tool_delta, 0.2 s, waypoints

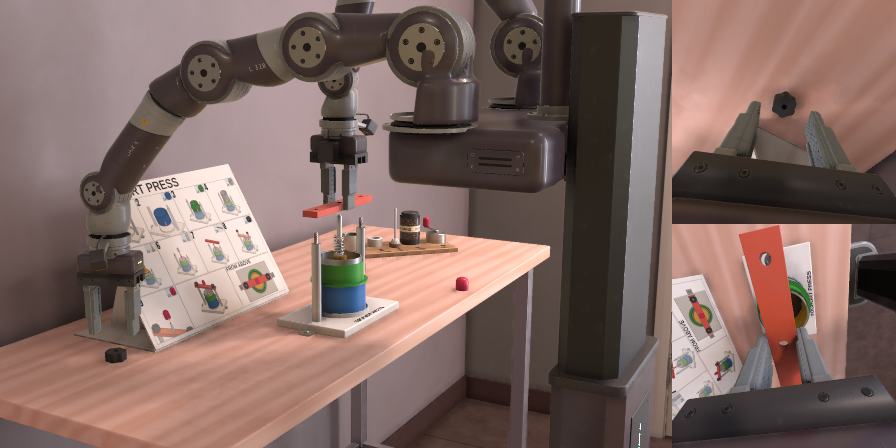R 4 285 1617, 0 100 0, 86 0 -50, 30. L -362 447 1388, 0 100 0, -99 0 14, 54. Base. Camera 506, 0 20 98, 100 0 0

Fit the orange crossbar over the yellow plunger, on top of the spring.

R500499523500500501490 L497501540 B500501499
